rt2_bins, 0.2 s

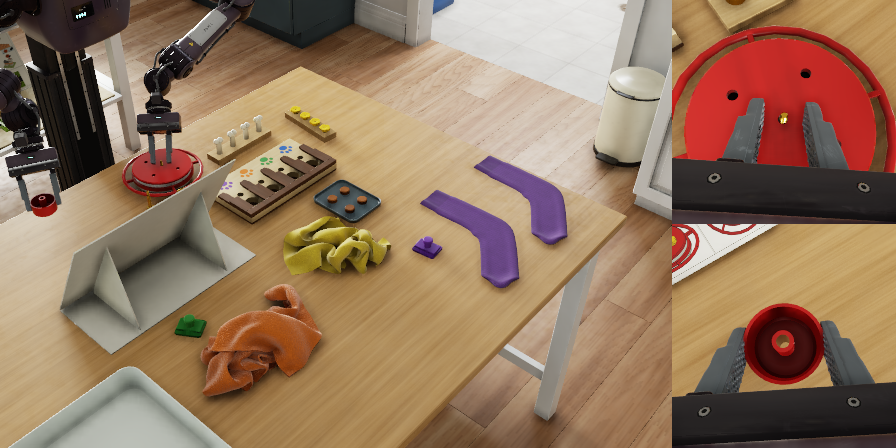R 479 -444 942, 54 -29 -79, -47 -88 0, 56. L 451 -85 860, 51 -50 -70, -70 -71 -1, 30. Base. Camera 1961 -1112 2112, -50 58 -64, 76 65 0

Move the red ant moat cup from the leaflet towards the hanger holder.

0 128 128 128 128 128 128 149 129 127 127 128 128 128 185 128 128 128
